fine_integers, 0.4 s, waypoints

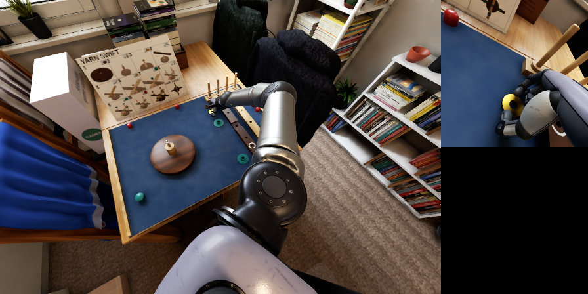R 512 -503 8, 19 24 -95, 77 -64 0, 17, tips 14 18 91, 14 58 92, 5 38 53, -8 36 47. Base. Head -52 59. Camera 92 -55 665, 32 -40 -86, -78 -62 0
51210,-50293,848,-26949,-12645,-4235,1721,1401,1813,9059,1435,5836,9153,524,3753,5268,-842,3585,4726,0,0,0,-9016,10329

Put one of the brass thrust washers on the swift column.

51128,-49476,1652,-26810,-12857,-4212,216,1297,2048,8948,1516,5295,8938,523,3776,5341,-841,3593,4776,-2,-4,1,-9021,10312
